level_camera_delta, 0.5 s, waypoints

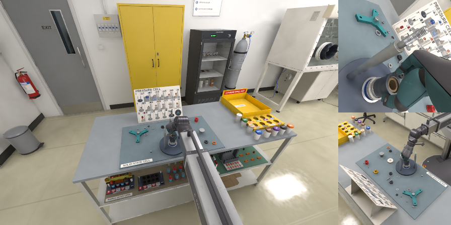R 21 650 661, 15 98 11, -58 0 81, 21, tips 16 14 122, 16 68 123, 7 32 70, -8 29 64, -17 31 56. Base. Camera 757, 0 57 82, 100 0 0

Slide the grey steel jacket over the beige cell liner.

R500489500500500500506t500494500i500507500m500500501r500500501l500500501
